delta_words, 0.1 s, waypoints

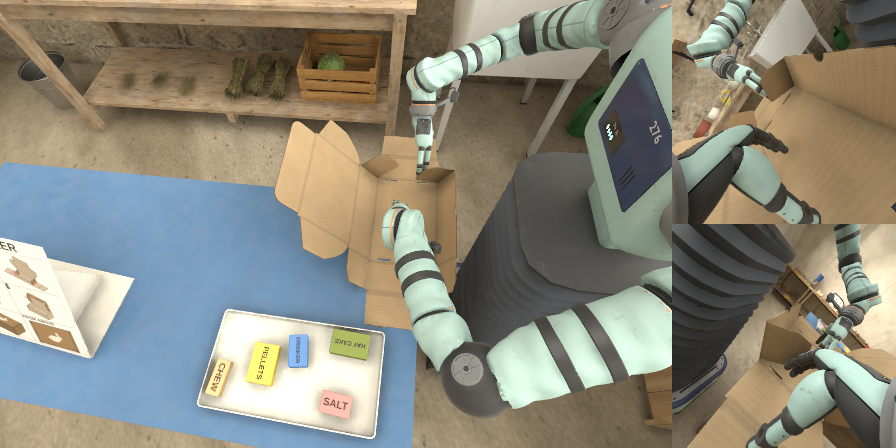R 179 780 625, 4 100 -6, -15 -6 -99, 81, tips 12 -11 103, 18 90 104, 3 90 105. L 90 785 420, -13 99 2, -15 0 -99, 78, tips 13 8 103, 17 -76 107, 5 -91 106. Base. Camera 1616, -6 87 49, 100 7 0

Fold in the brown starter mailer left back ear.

R left 8 up 34 away 24 tipaway 2 tipleft 4t500500500i500499501m500500500 L left 9 near 63 cw 1 tipleft 1 open 2t499502500i500487498m499500499 B500500500
